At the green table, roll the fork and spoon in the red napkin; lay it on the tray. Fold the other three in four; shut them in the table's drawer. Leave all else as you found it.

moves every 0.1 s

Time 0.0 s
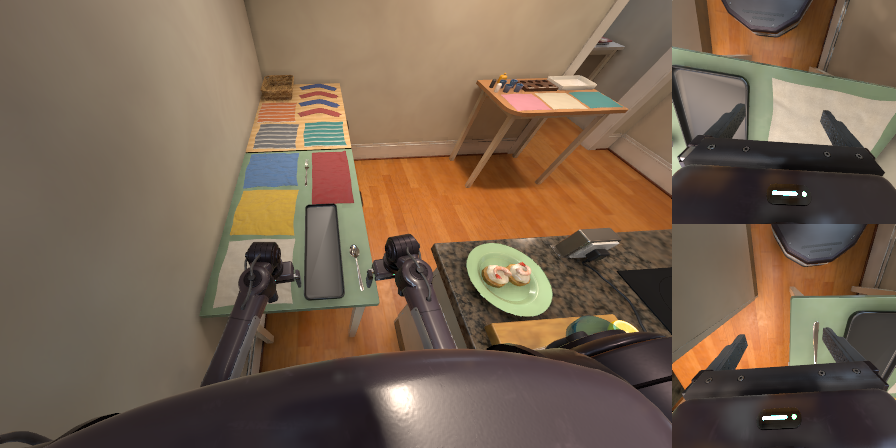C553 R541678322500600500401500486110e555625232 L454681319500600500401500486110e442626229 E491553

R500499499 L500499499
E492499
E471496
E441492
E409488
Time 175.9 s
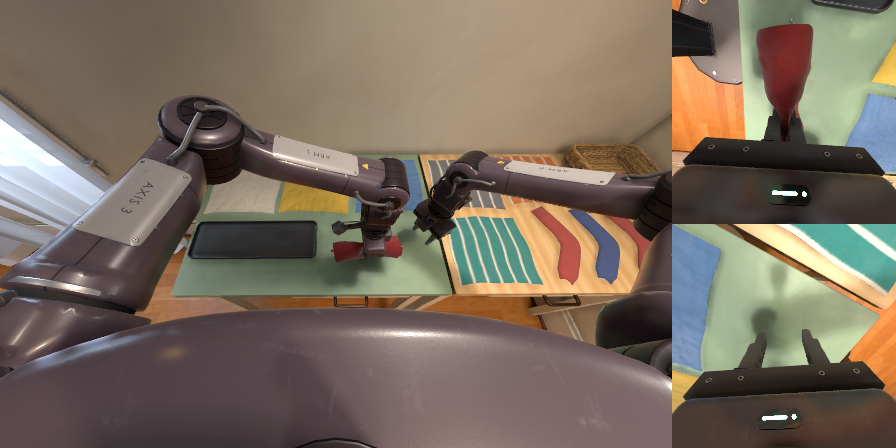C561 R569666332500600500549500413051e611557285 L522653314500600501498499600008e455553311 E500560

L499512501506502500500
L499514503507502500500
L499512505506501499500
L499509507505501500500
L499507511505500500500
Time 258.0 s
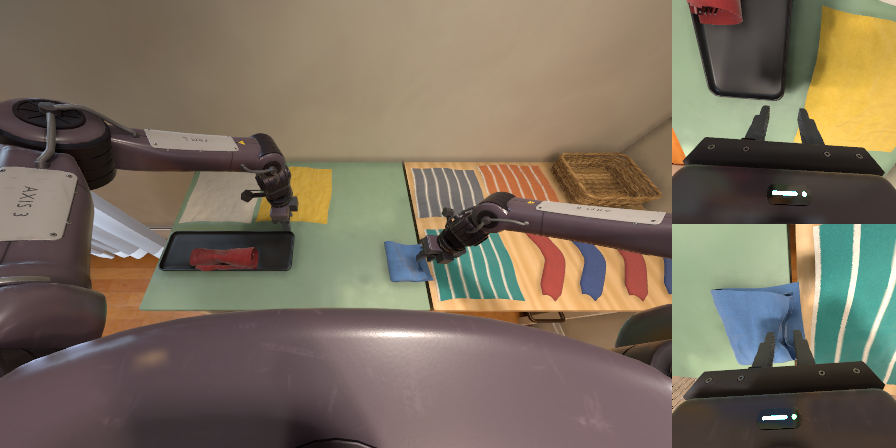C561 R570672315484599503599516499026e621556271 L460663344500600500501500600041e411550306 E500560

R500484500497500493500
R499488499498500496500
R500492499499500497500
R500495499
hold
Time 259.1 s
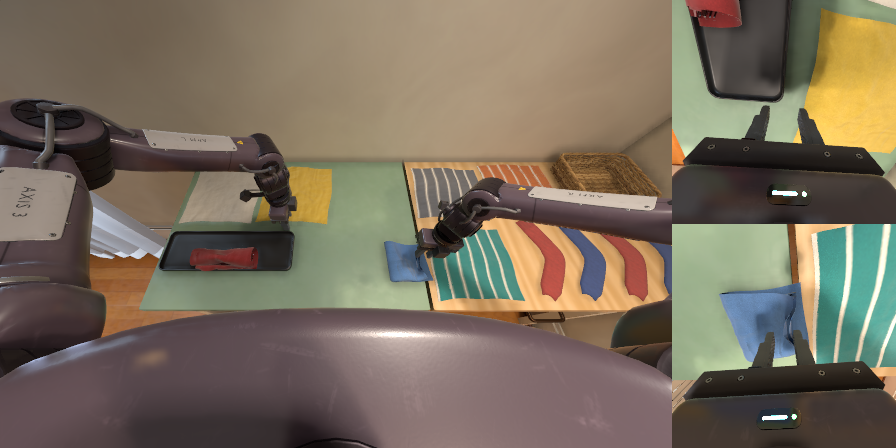C561 R567668316491600500599509493026e618555276 L459663345500600500501500600041e411551306 E500560

R483499507499509500500 L493500502
R480499508499511501500 L492500502
R477499509499511501504 L491501503500501500500
R475499510499512500500 L490501504
R473499511499514500500 L489501504
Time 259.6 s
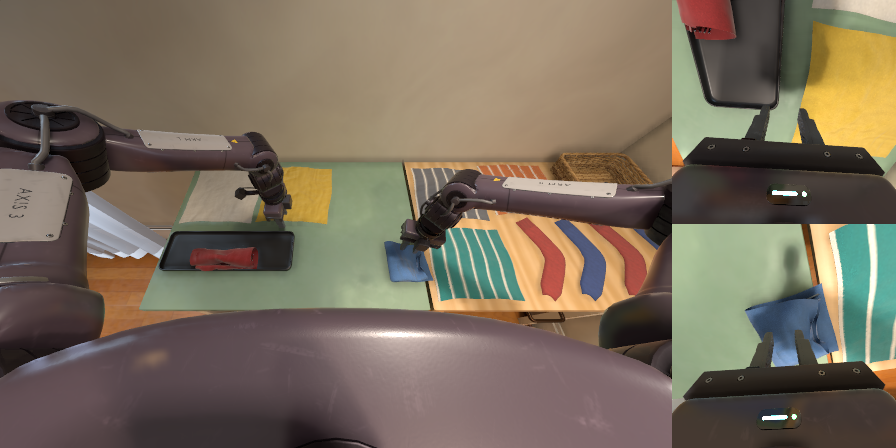C561 R556667322490599500596510473030e612558284 L455663347500600500502500600041e410551305 E500560

R472499511499515501500 L488501504
R471499513499515501500e479506520 L487501504
R469499513499515501500e475506522 L488502504500501500500
R468499513498516501503 L488502504
R468499513498517501500 L488502505e502499500
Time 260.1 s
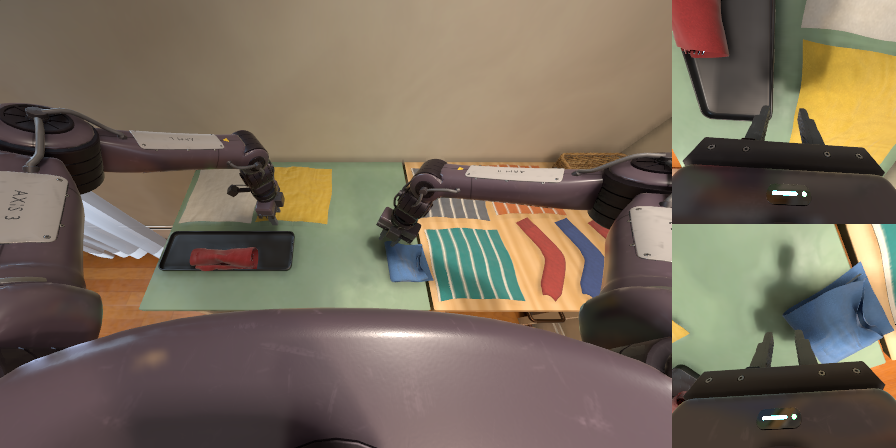C561 R539667329488599500583510446030e602561294 L448665350500600500503500600041e408551304 E500560

R468499514498517500500 L488502505
R467499515498517500500 L488501505
R467499514498517501500 L487502504500501500500
R468499514499517501500 L488502505
R469500514499517500500 L489502505
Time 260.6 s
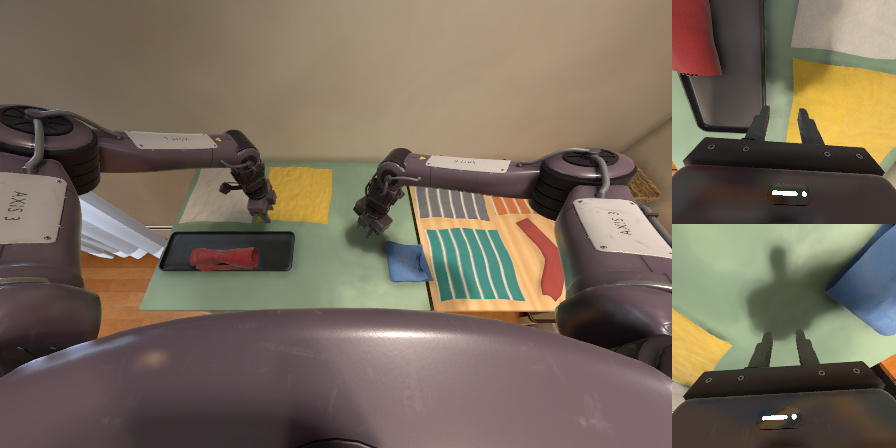C561 R521668338487599500561508421033e587566302 L442666353500600500504500600041e407551304 E500560

R469499514498516500500 L489502504
R471499513498515501503 L489503504500500500497
R472499512498515501500 L491503503
R474499511498515501504 L492503503
R477499510499513500500 L492503503
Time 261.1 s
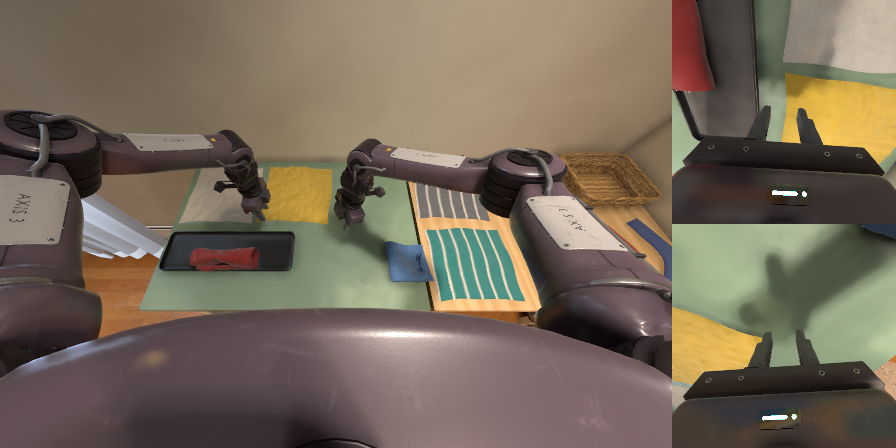C561 R505668346486599500534505406034e571571306 L436668356500600500504500600038e407553303 E500560

R478499510499512500500 L494502503501501500500
R480499510499511500500 L495502503e502509502
R483500508499510500500 L496503502e503510502
R485502507499509500500 L497506501e504511501
R487506507499509500500 L498507502e505512501
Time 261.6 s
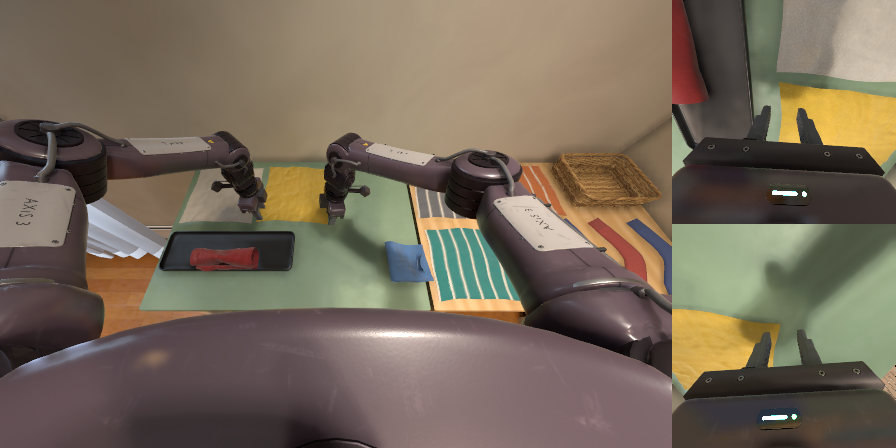C561 R494668351487599500514502401037e557573308 L433671358501600501505499600038e407556303 E500560

R487511507500509501500 L498510501
R487515507500508501500 L498511501
R489517506500507500500 L498512500
R490516505500507500500 L499511501
R493512504500505500500 L500508500
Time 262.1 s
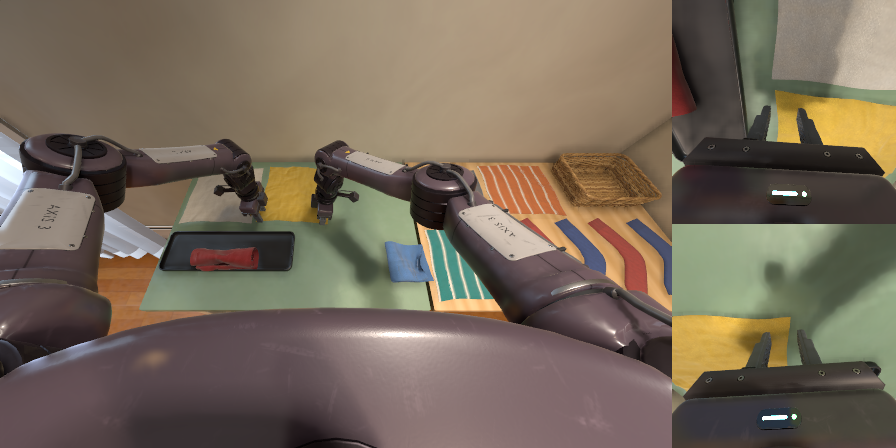C561 R487677356486599501498501400037e542577305 L432678359501600500505500600038e410561303 E500560

R496508501500503500500 L500504500
L500502499
R501499498
hold
L501498499501500500500
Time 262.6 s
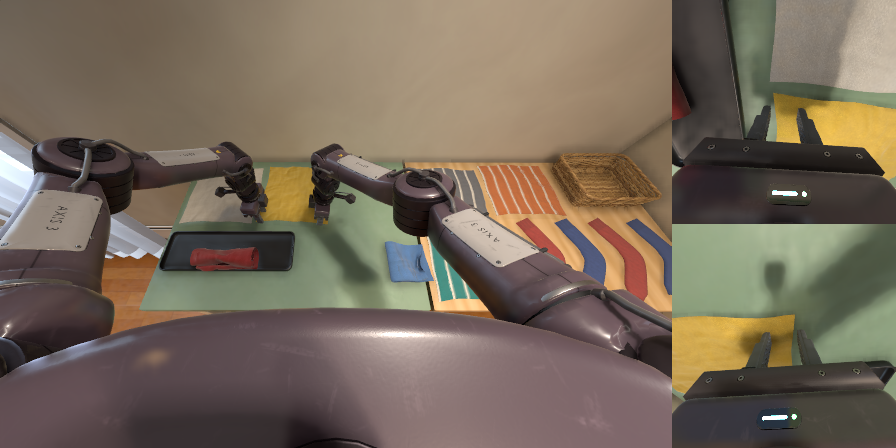C561 R485679357486599501496501400037e536578303 L431679360500600500505499600038e410562304 E500560

hold
hold
hold
L501499498
R503500497 L501500498
R503501497 L501502498
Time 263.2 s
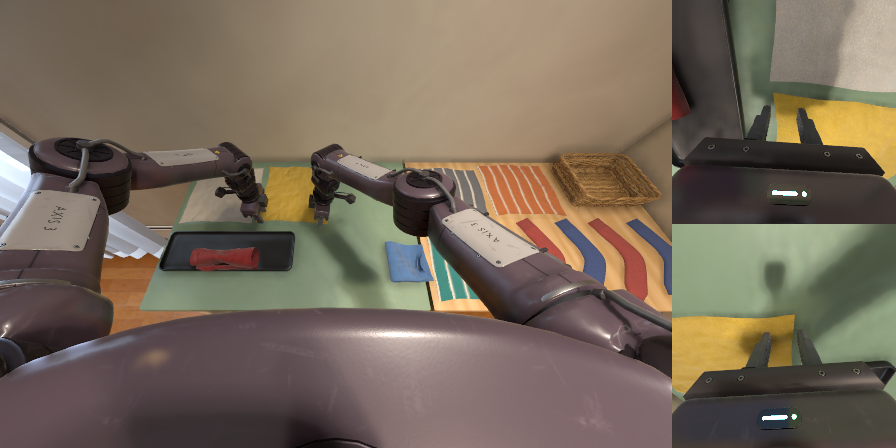C561 R485679357486599501496501400037e536578303 L431680360501600501505499600038e410562303 E500560

R502503496 L501504499
R502505496 L500506499
R503506497 L501506499
R502504497 L501505498
R503501497500500500495 L501503499500500500495
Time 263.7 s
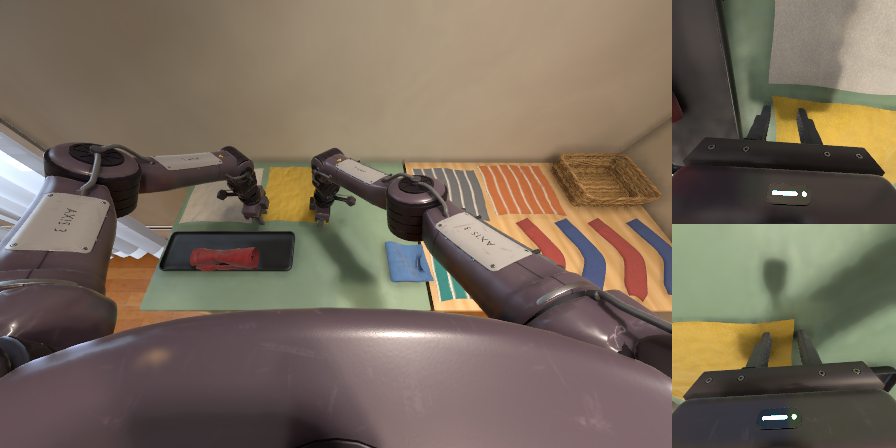C561 R485682357486599501496501400037e533580301 L431683360501600501505499600038e412565304 E500560

R503501498 L501502500
R503501499500500500490e491501497 L500502501499500501490
R503502499e494501498 L500502502
R503501499e494500498
Re497499499 L500502499500500500500
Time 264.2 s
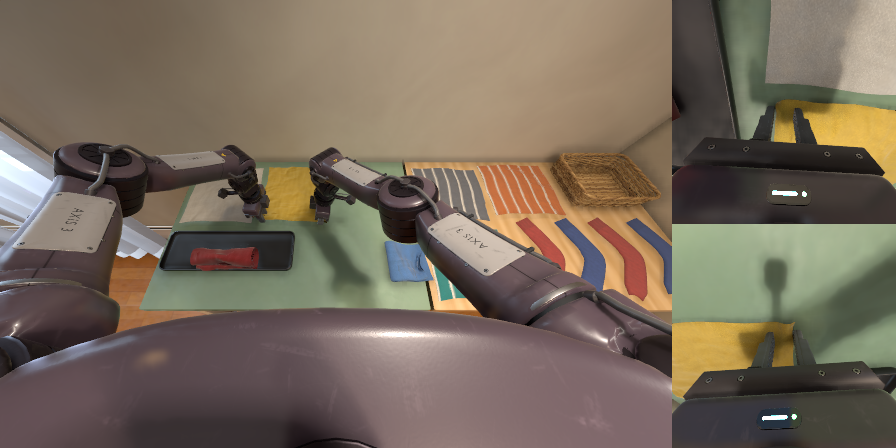C560 R485682359486599502496501400027e530579301 L431683361500600501505499600027e413565305 E500560

Re502498502 L500502499
hold
R502501497499500500495e501496501 L500502499500500500495
R502501498e498496500 L500502500
R503501498500500500494e496502497 L500502501499500500490
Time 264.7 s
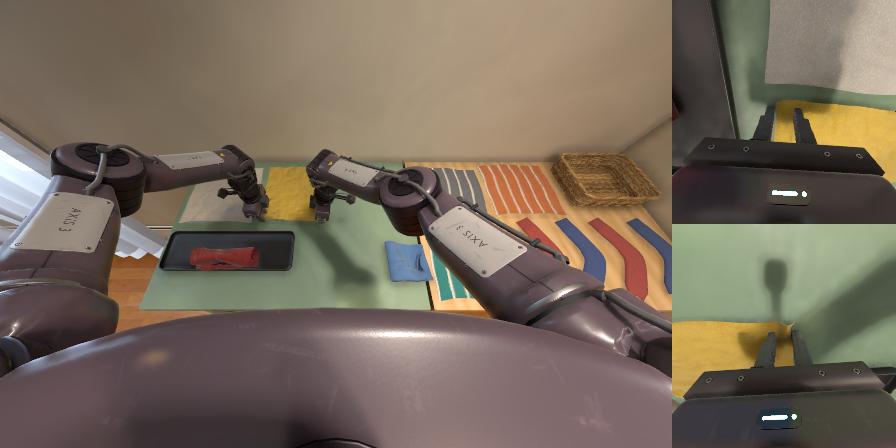C560 R485682359486599501496501400022e531576303 L431682362500600502504498600027e413565305 E500560

R503501499e493504495 L501502501
R503501499499500500495e490502495 L501502500500500500490
R503501500e490502495 L501502500500500500500
Re494503496 L500502500
R502501499
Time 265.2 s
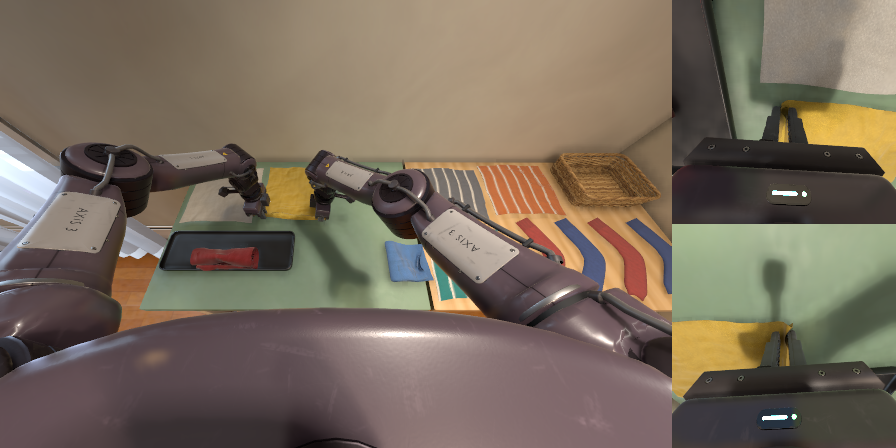C560 R486682360487599501496501400011e529577302 L432683363500600501504499600011e415566306 E500560

Re502498500
R503501497500501500497 L500502499500500500497
R503501498 L500502500
R503501499500500500495 L500502501
R503501499 L500502501
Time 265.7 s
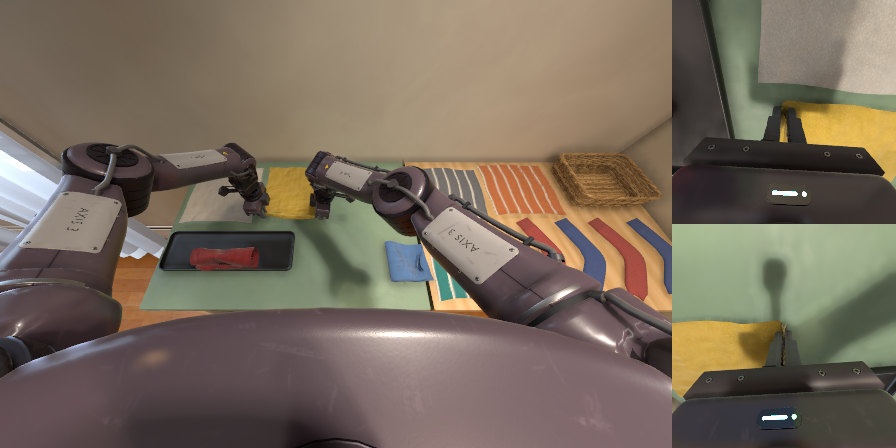C561 R485682361486599502495501400002e529576302 L431682364500600501504499600009e415566306 E500560

R503501499 L501502501
R503501499
hold
hold
R504497497501501500500 L500496499501500500500
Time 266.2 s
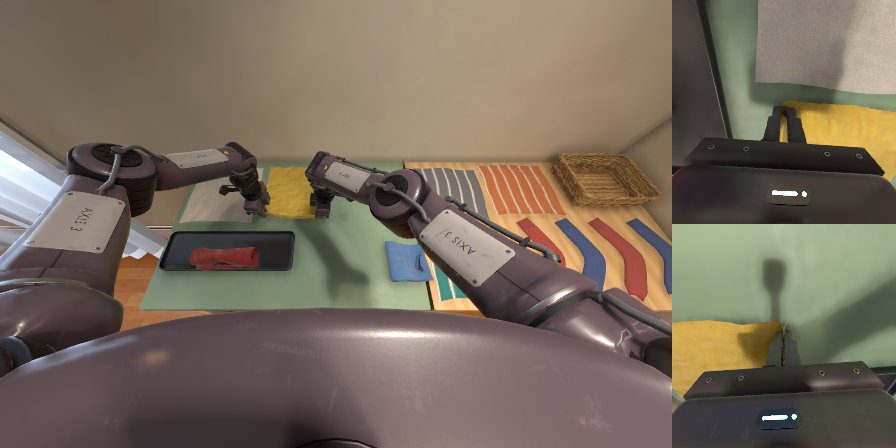C560 R486682362486599502496501400002e528576301 L432682365500600501504499600009e416566306 E500560

R504490498502501500500 L500489499502500500500
R503481499503500500500 L500480500504500500500
R502475499504500500500 L500475499505500500500
R502477498504501500500 L500477498504500500495
R502483498503501500500 L500483498503500500500
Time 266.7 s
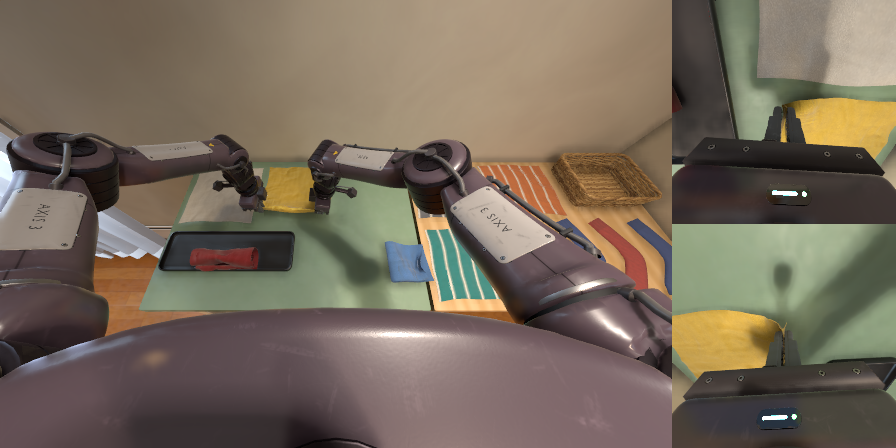C561 R486673361486599508494507400002e541567308 L432673364501600508505492600007e407559302 E500560

R502492499 L500492499
hold
hold
R501499498
hold
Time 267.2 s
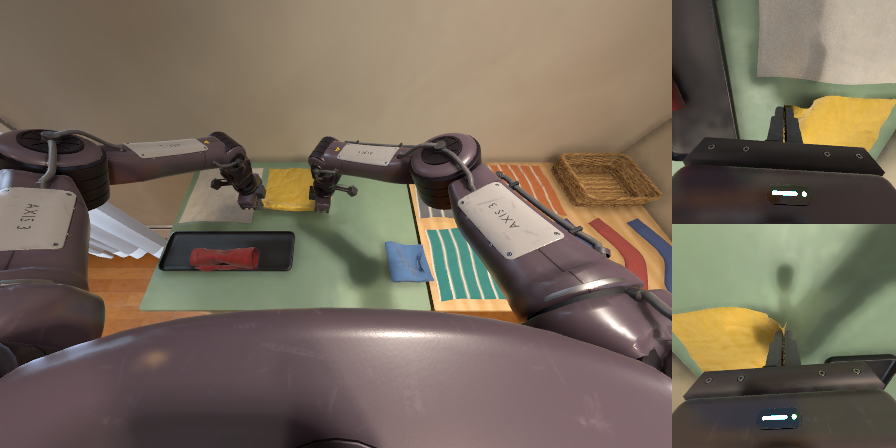C561 R486671361487599509494508401002e542566308 L431671364501600509505491599002e406558302 E500560

hold
hold
hold
hold
R502499498
R503499497
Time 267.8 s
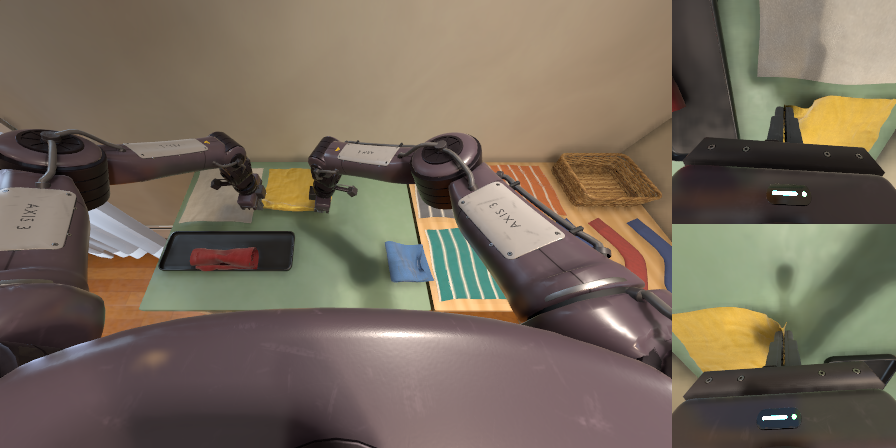C561 R486671361487599509494508401002e543566308 L431671364501600509505491599002e406558302 E500560

R504499498 L502499498
hold
hold
L500499499
hold
R501492498502500500500 L500491499502500501500
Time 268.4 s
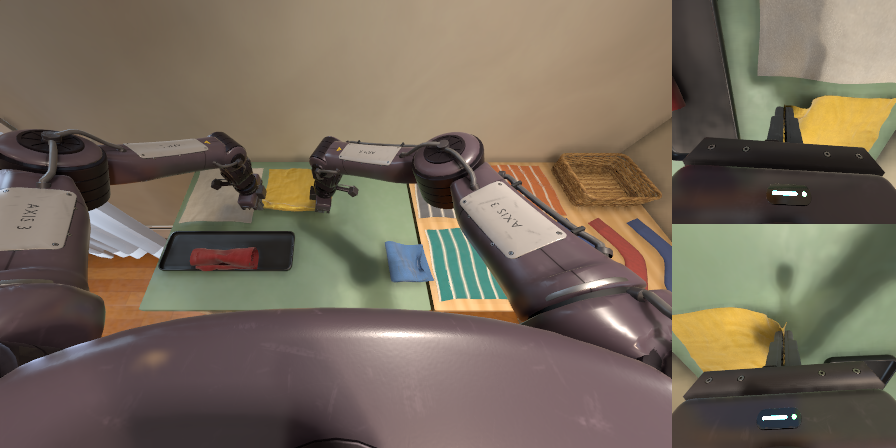C561 R487671361487599509494509401002e543565308 L432671364501600509505491599002e406558302 E500560

R500482499505500500500 L500481500504500501500e493487496
R501471500507501500500 L501471500507500500500e486483493
R500464501508501500500 L501465501509500500500e482481489
R501463501509501500500 L502463501509500500500
R503466501509501499500 L504465501509500500500
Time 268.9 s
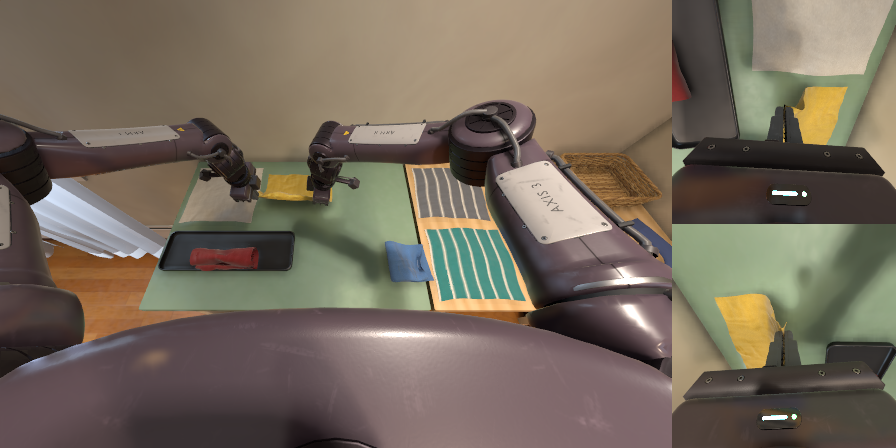C561 R486656362487597523493522403002e553555311 L432656365500597522504478597002e396548296 E500560

R507466502509501498500 L507466502509500500500
R509466502509501498500 L509466501509499500500
R513467502509501497500 L512467501509499500500
R514470502508500497500 L514470500508500500500
R515477502506500497500 L515476500506500500500e500492499
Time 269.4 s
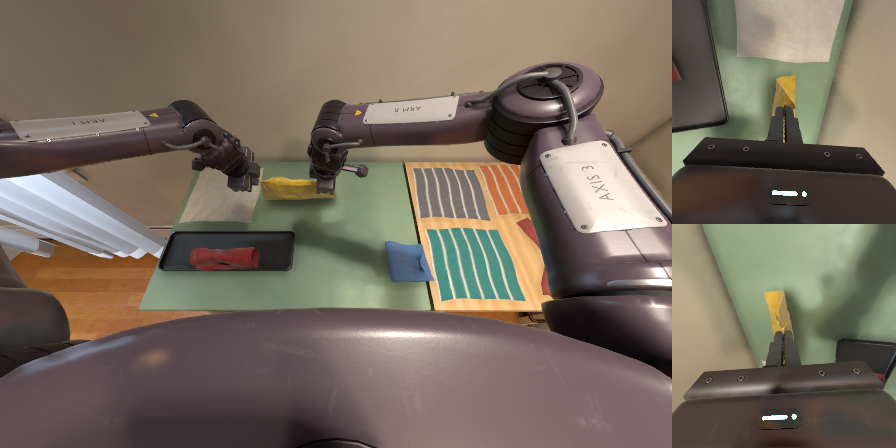C561 R492636364492591540493539408002e561544311 L438637366501592540503460592002e390542290 E500560

R516484501505500497500 L516484500504499500500e504494503
R518492499503500497500 L518492499503499500500e508498508
R521497498501500498500 L521497497e511500511
R526499497500499498500 L526499496e515498513
R531500496500499498500 L532499494500500499500
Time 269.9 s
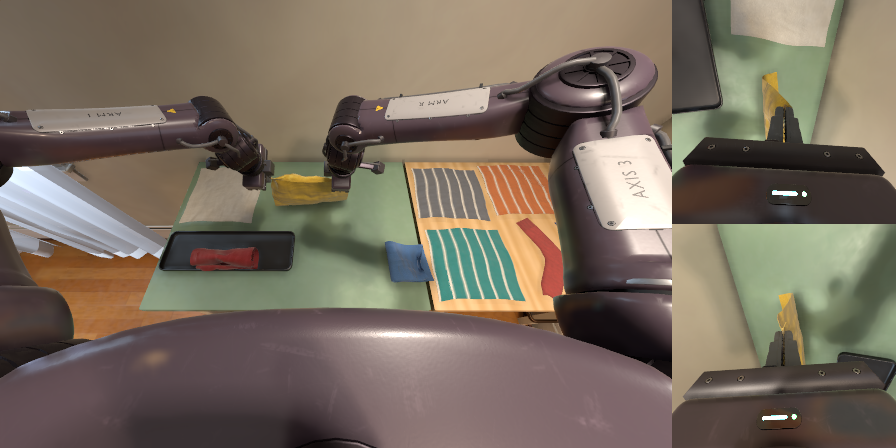C561 R504633364496590543496543410002e569540310 L449634366501590543502457590002e394540293 E500560

R535499494500500498500e524494494 L536498493
R537499493500500498500 L537499492
R537500492500499498500 L537500491500499500500
R536500491500499498500 L536500490
R533499490500500498500 L532499490
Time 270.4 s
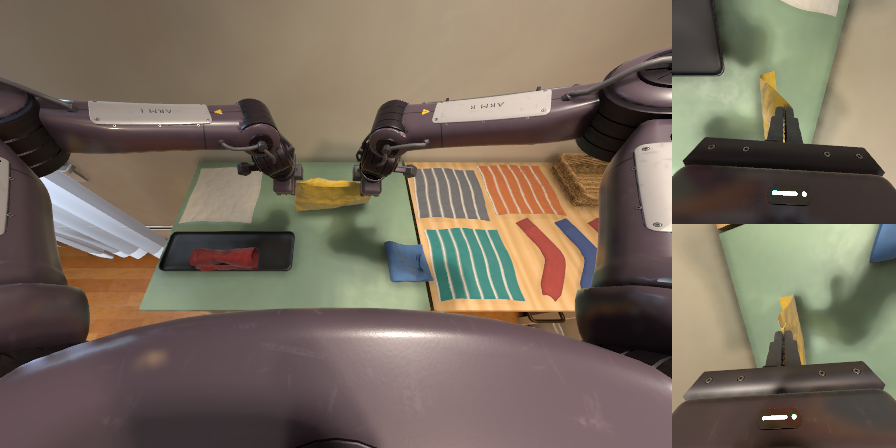C561 R523634360499590543498543410002e584538305 L469634361501591542501458591002e405541302 E500560

R528499490500500498500 L527499489
R521499489e513497493 L521499488
R514499489500500499500 L514499487
R507500487 L507500485
R502502483499500499500 L502502483499500500500e502500501
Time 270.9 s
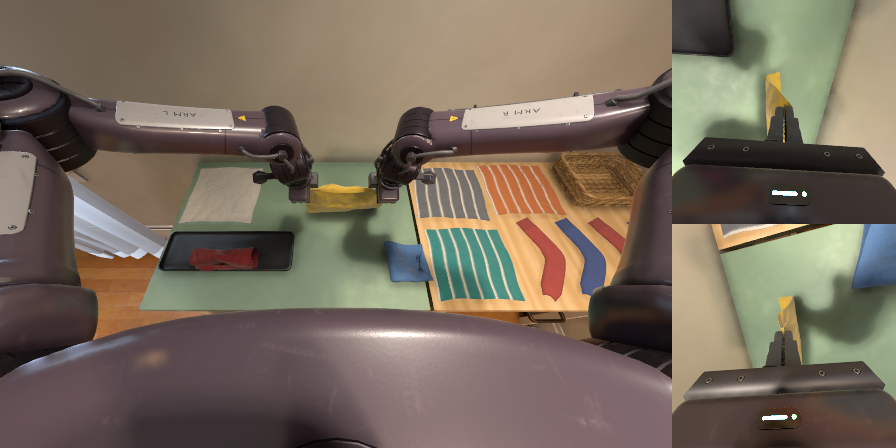C561 R532634353501591542499542409002e593536300 L477634354501591542501458591002e411541305 E500560

R500505478498500500500 L500505478498500500500
R500508474497500500500 L499507473497500500500
R500510469496500500500 L499510469496500500500
R500512465495500500500 L500512466495500500500e499505500
R500513463495500500500 L500513463495500500500e501504501
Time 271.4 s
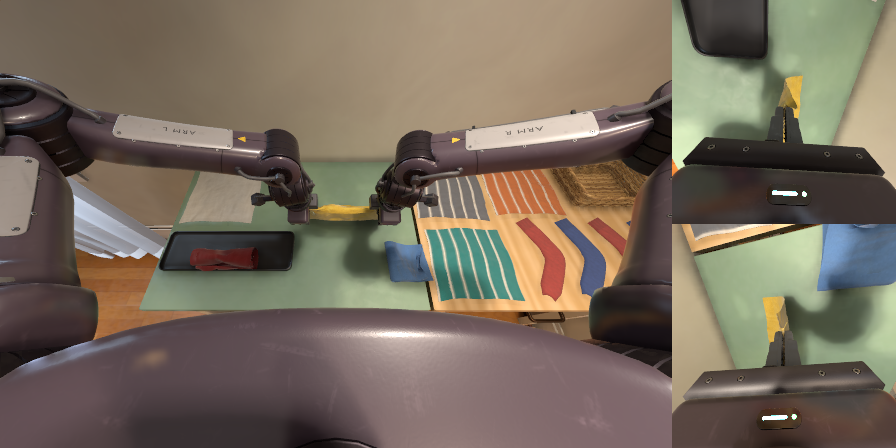C561 R532640337500593536499536407002e595539299 L477640338501593536501464593002e410543305 E500560

R500514462495500500500 L500514461495500500500
R500514461495500500500e498506502 L500514461495500500500
R500514462494500500500 L499514462494500500500
R499512463495500500500 L499513464495500500500
R500511465495500500500 L500512465495500500500
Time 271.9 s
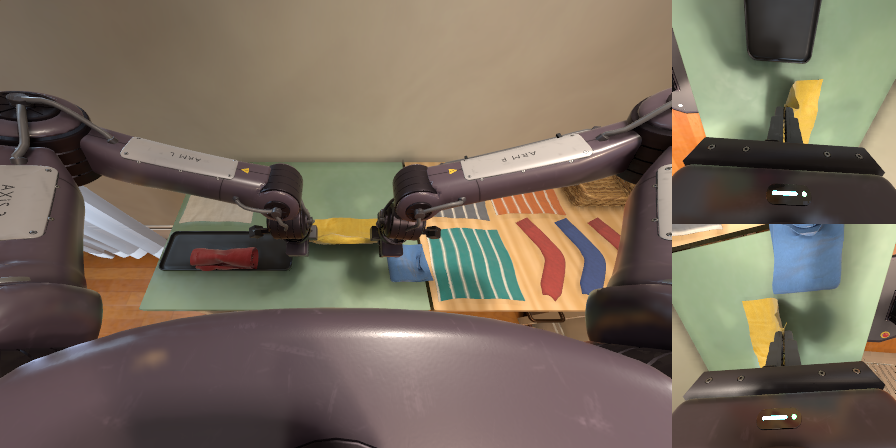C561 R531647317500596527499527404002e596542300 L477648318501596526501474596002e410548305 E500560

R500510466496500500500 L500510466496500500500
R500510465496500499500e495506504 L500509466496500500500e505506503
R500510464496500499500 L500509464496500500500
R500509464497500500500 L500509463497500500500
R499508465497500500500 L500509465497500500500
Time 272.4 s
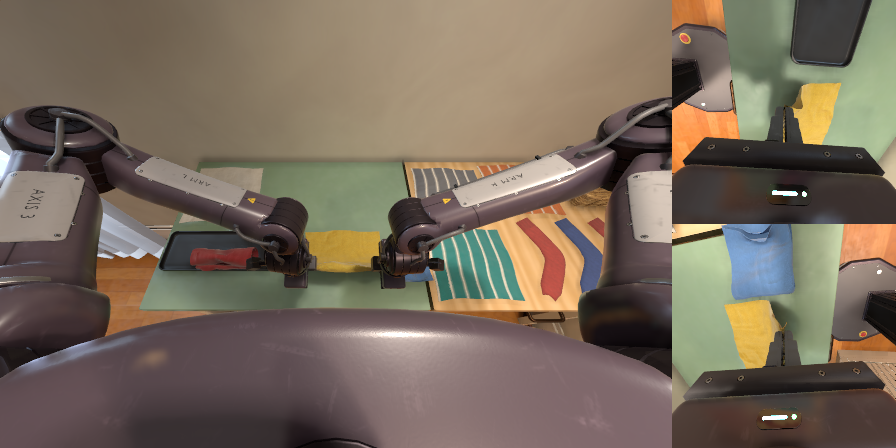C561 R531653298500598520499520402002e594547301 L477653299501598520501480598002e413553307 E500560

R499507468497500500500 L500508469497500501500
R500506475496500500500 L499506475496500501500
R500504483496500500500e498503501 L500504483496500500500
R500502494495500500500e502498499 L500502494495500500500
R500500505494500500500e507495497 L500500505494500500500
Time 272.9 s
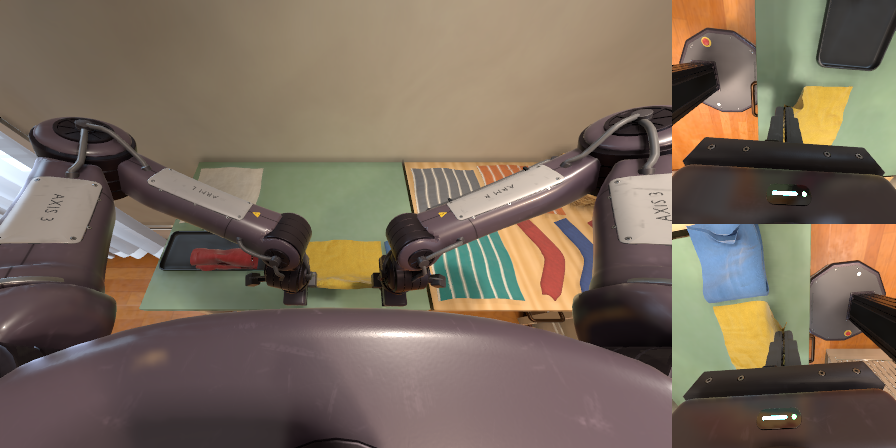C560 R531656289500599512499512401002e592551302 L477656290500599512501488599002e415557308 E500560

R500500515493500500500 L500500515493500500500
R500500521493500500500 L500499521493500499500
R499499520494500500500 L500499520494500499500
R499499515495500500500 L499499515495500500500e497493500
R500499509 L500499508
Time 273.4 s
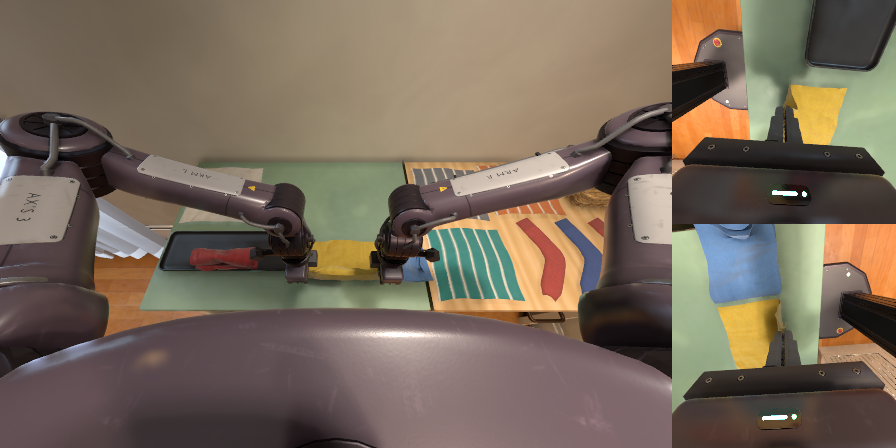C561 R531656298500600501499501400002e595549300 L477656299500600501501499600002e411554306 E500560

hold
L500499499
hold
hold
hold
hold
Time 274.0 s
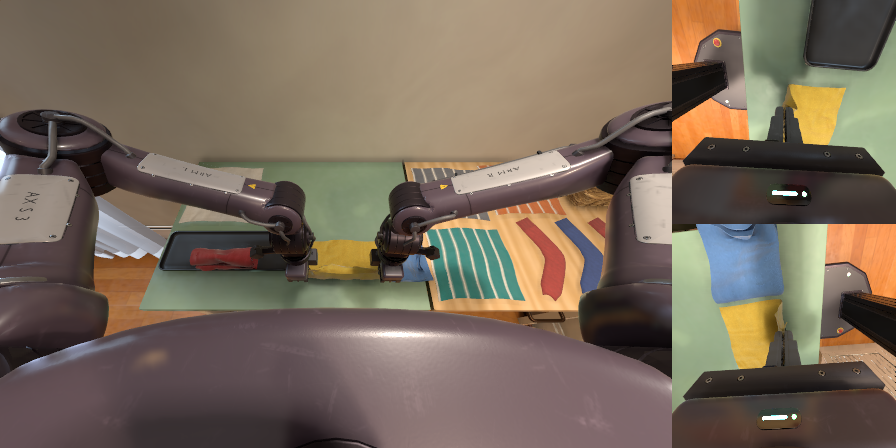C561 R531655299500600501499501400002e595548300 L477655300500600500501500600002e411554306 E500560

R499500500 L499500500
hold
hold
hold
hold
R500503503498500500500 L500504503498500500500
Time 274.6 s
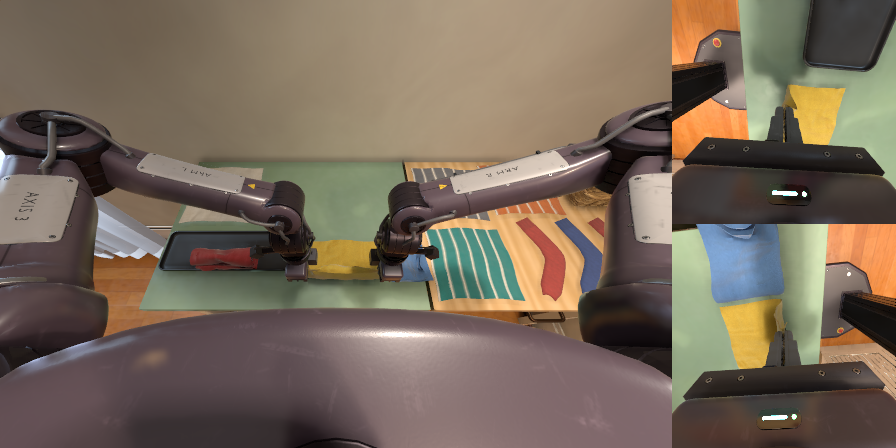C561 R531656300500600500499500400002e594548301 L477656301500600500501500600002e411554306 E500560

R500508508495500500500 L500508508495500500500
R500514515492500500500 L501514515492500500500
R500519521489500500500 L501519521490500500500
R501522524488500500500e482511509 L501522524488500500500
R501522525488500501500e477511511 L501522525488500500500
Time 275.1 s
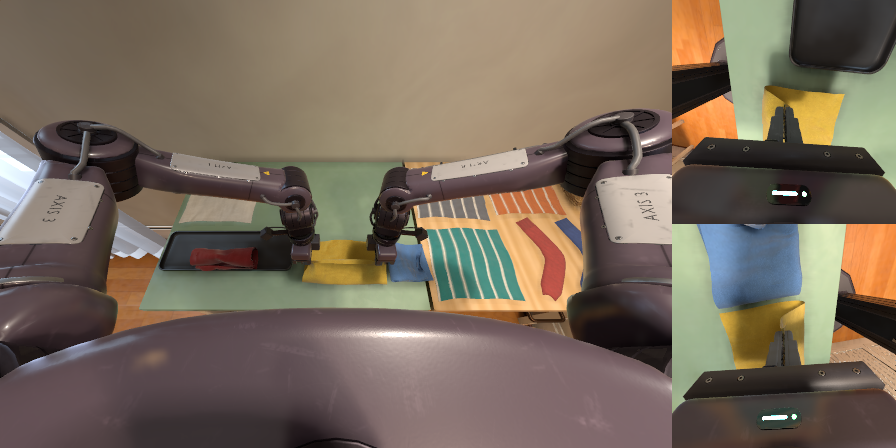C561 R532666310500598481499481402002e589553303 L477666311500598481501519598002e415558307 E500560

R501521523490500501500 L501521523489500500500
R501519520491500500500 L501519520491500500500
R501516518493500500500 L500517517493500500500
R500515516495500500500 L500515516495500500500
R500515514496500500500 L500514515496500500500
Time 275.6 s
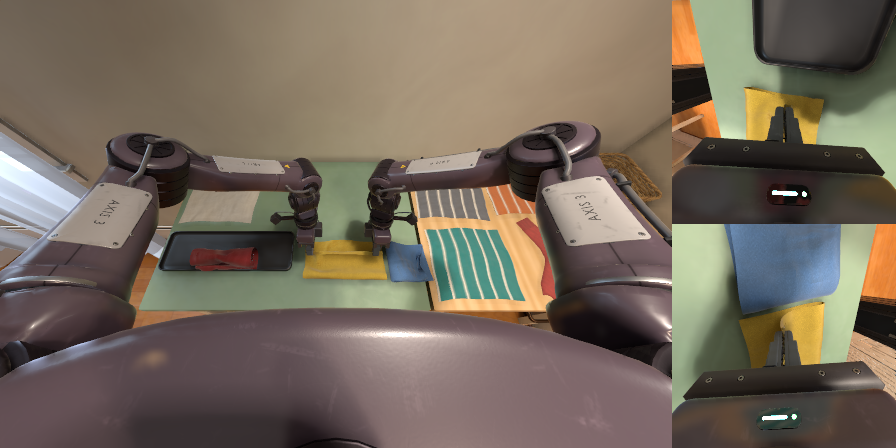C561 R532676321500594467499467406002e577560307 L478676322500594466501534594002e429565309 E500560

R501513513496500500500 L500513513496499500500
R501510510 L500510510
R500506506499500499500 L500507506499500500500
R500502502
R499500499500500500500
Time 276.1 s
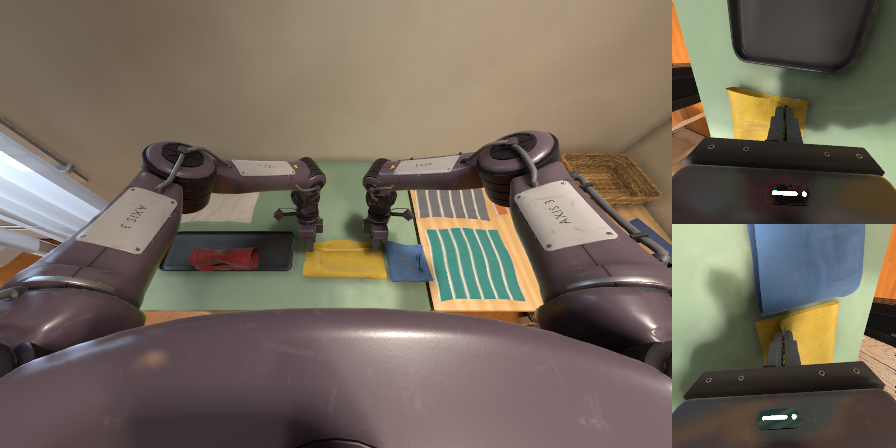C561 R532680326500593463499463407002e569565308 L478680326500593463501537593002e437569309 E500560

hold
R500499499
hold
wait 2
R500499499500500500510 L499500499500500500510
R500499499500500500508 L499500499500500500508
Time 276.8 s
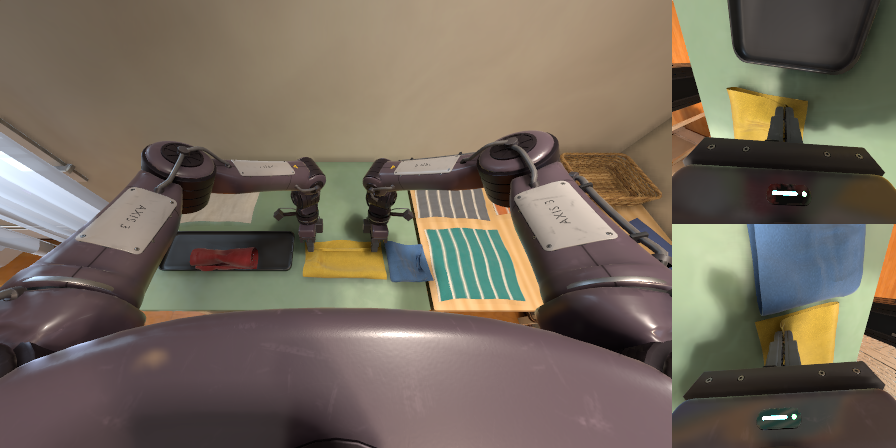C561 R532680326500593463499463407002e569565308 L478680327500593463501537593002e437569309 E500560

L500500498
hold
hold
hold
R500499498500500500508 L499499499500500500508
hold
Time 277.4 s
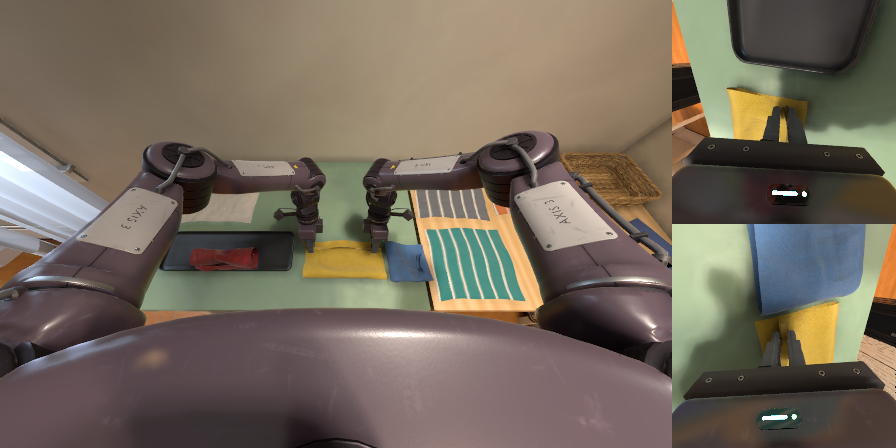C561 R532680326500593463499463407010e569565308 L478680326500593463501537593010e437570309 E500560

hold
hold
hold
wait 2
R500499500 L500499499
R501498502 L500498501
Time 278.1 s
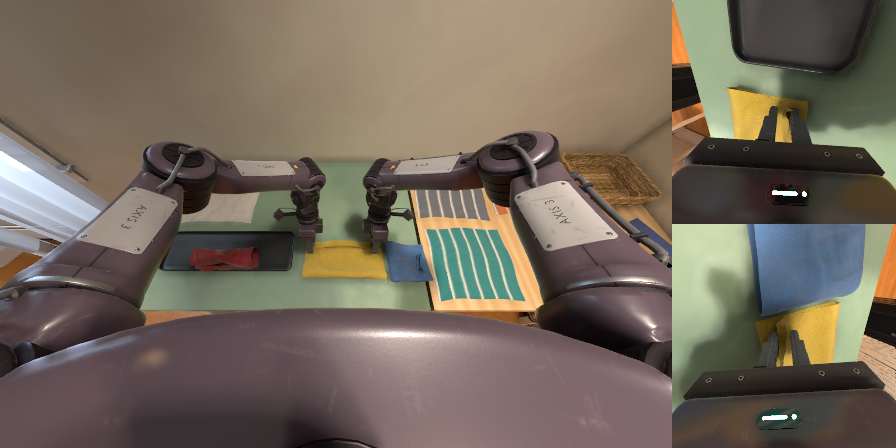C561 R532680326500593463499463407018e569565308 L478680327500593463501537593018e437569309 E500560

R501497504 L500496504
R500495505 L500494506
R499494506 L500494506
R499494506 L500494506
R500494506 L499494506
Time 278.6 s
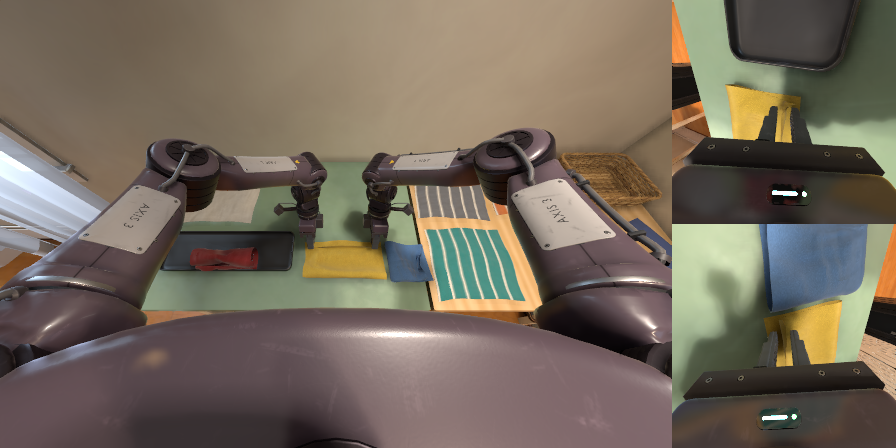C561 R532678329500593463499463407018e567564309 L478678330500593463501537593018e439568310 E500560

R500491505501500500500 L499492506501500500500
R500486505502500500500 L499487504502500500500
R499481504503500500500 L498481503504500500500
R498477504505500500500 L496476504505500500500
R497479502506500500503 L493477503505500500500e486480502
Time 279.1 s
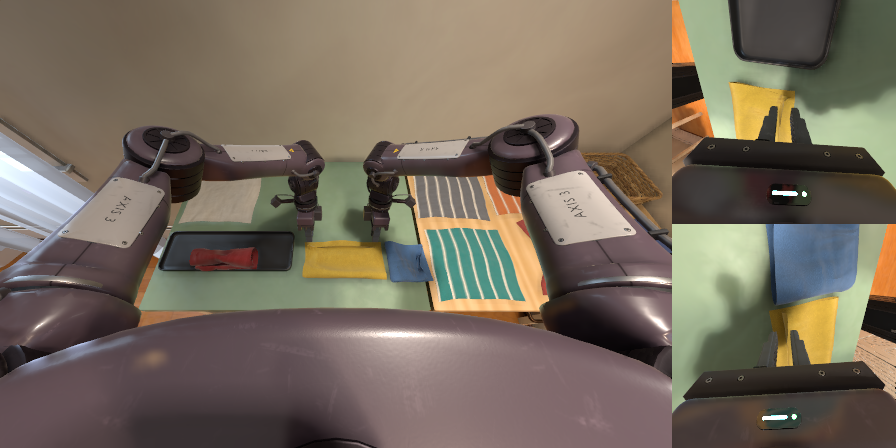C561 R532670333500595468499468405018e571558309 L477670333500595468501532595018e434563311 E500560

R496484500505498500500 L491481502505500500500e485482500
R495488498504496501505 L487484501505500500503e482488499
R492490497504494502500 L483485500504500500500
R490490496505491502507 L477485500504500500505
R489490493505489502500 L473486500505500500500
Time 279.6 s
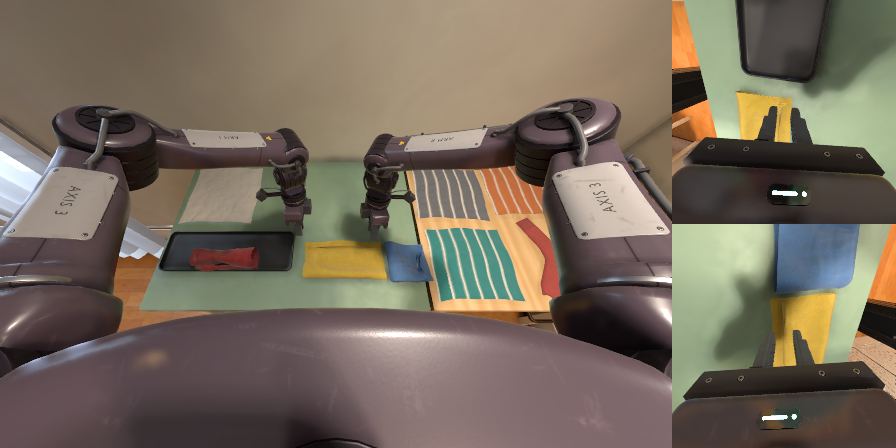C561 R528663332500597477509477403025e575552309 L469661335500597476501524597024e421554309 E500560

R488491493505488503503 L471487500505500500500
R487492492505486503500 L469487500505500500500
R487493492504485503500 L468488500504500500504
R486494492504485503500 L467489500504500500500
R485495492504484502505 L467490501504500500500
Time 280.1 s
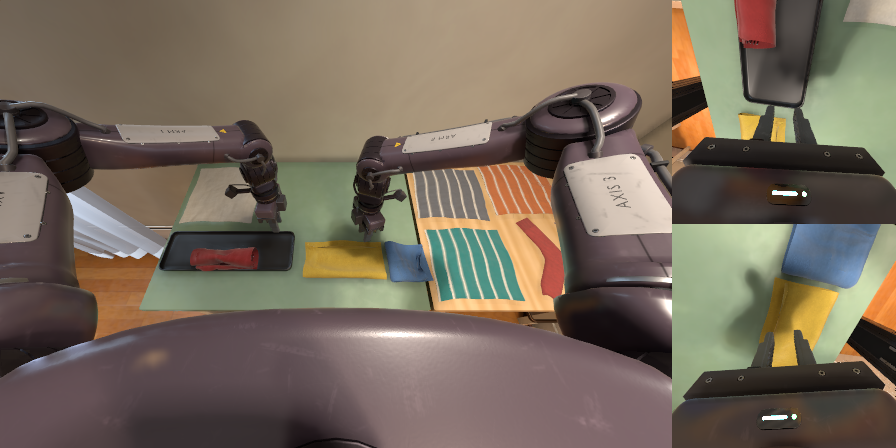C561 R521659329500599485536486408028e575548309 L452654336501599486501514599027e404548302 E500560

R485495492504484502500 L467491500503500501500
R485497493504485502500 L469492500503500501503e482492487
R486498493503486502500 L472493499503500500500e484491487
R485499493502486502503 L474493500503500500500
R485500494502486501500 L476494500502500500500
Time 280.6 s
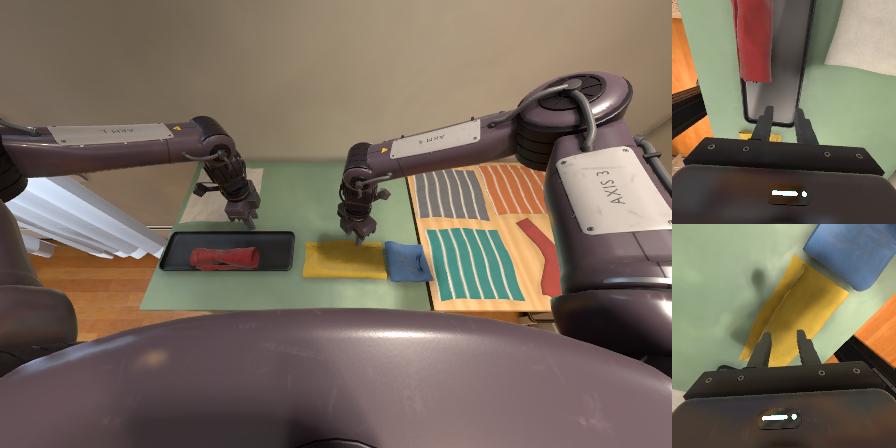C561 R512658326500600492562494422036e570546310 L435650337500600492501508600030e393544293 E500560

R483501494502485501500 L475495500502500500500
R481502494502484501500 L474495501502500500500
R480503494503484501503 L473495501502500501503
R479504494502483502500 L473495501502500501500
R478505493502482501500 L474495501502500500500
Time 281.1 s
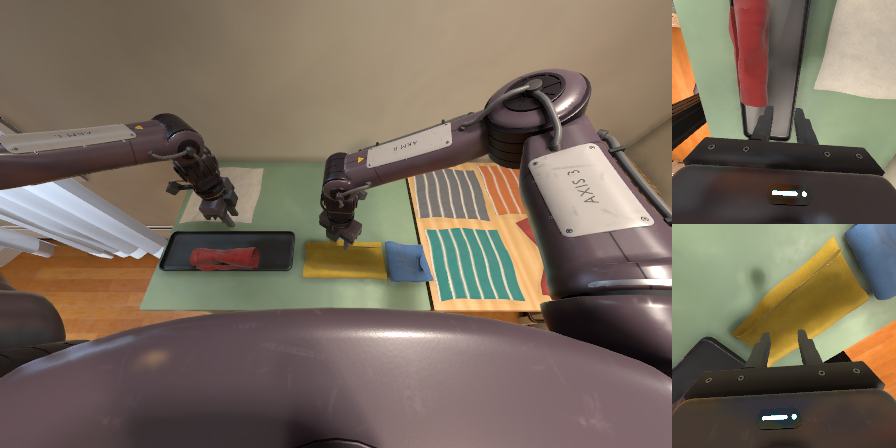C561 R501660323500600496583498444039e560546311 L420648338500600495501505600030e385543285 E500560

R478506493502482501500 L474495501502500500500
R478506494502483501503e475501500 L475496500502500500504
R479505494502484501500e476500499 L477497500
R481505494501485501500e477501498 L479496501501500501500
R483505495501486500500e479504498 L480496501502500501500
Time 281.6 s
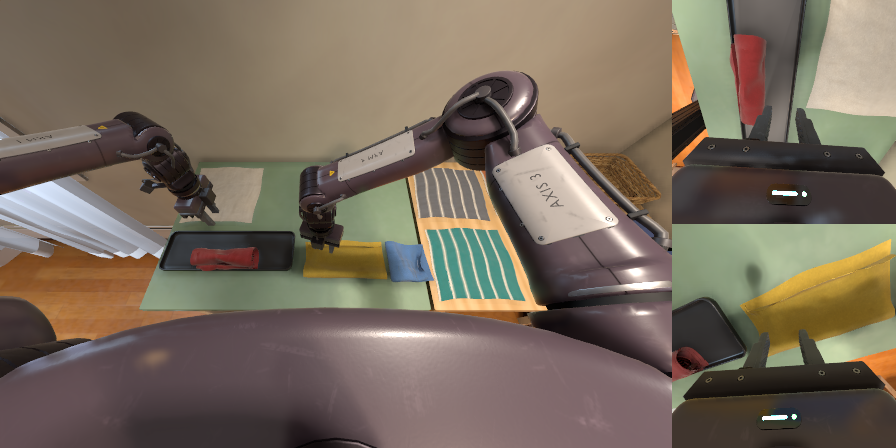C561 R489663320500600498597500474042e547547311 L406647339500600498501502600034e381543279 E500560

R485504496501488500503 L484496501
R487503496501490500500 L486498499
R490502497501493501500e492508499 L490498500501500500503
R494502497501495501500e497510500 L494498500
Re499507500 L497498499
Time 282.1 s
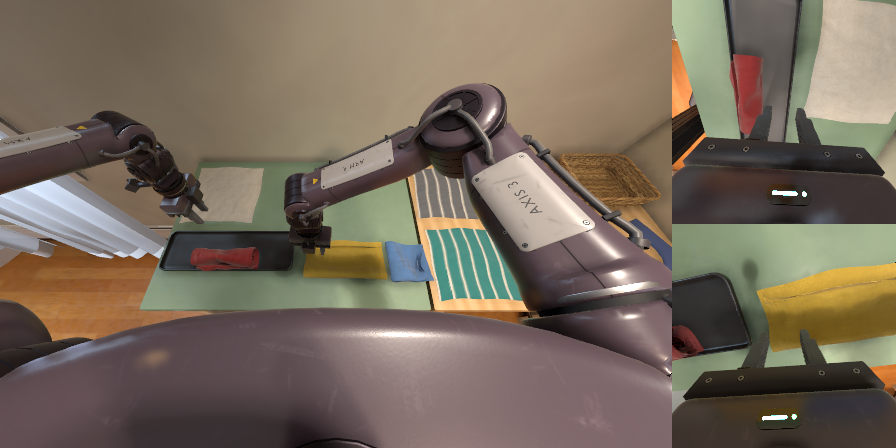C561 R482665319500600500600500491045e542550310 L399646340501600500501500600034e379543276 E500560

R500500499500499500500
hold
hold
L501499499
hold
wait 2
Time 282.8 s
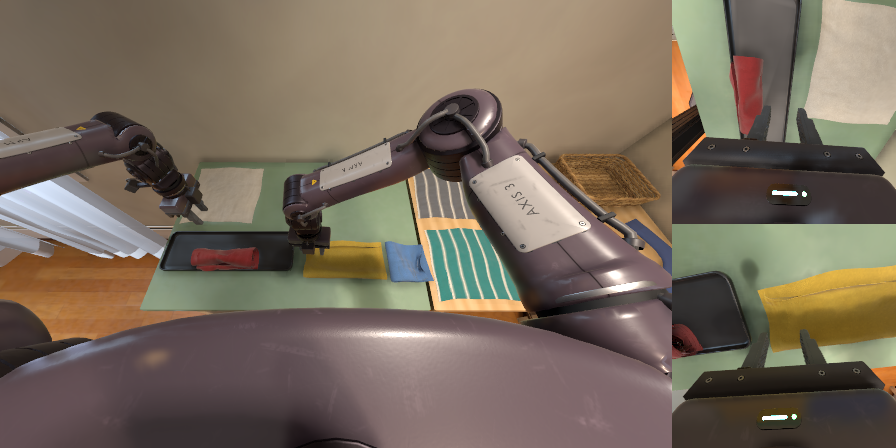C561 R482666319500600500600500492045e541551310 L398646340500600500501500600037e379543276 E500560

hold
R502498499 L502498498
hold
R502499499 L502498499
hold
hold
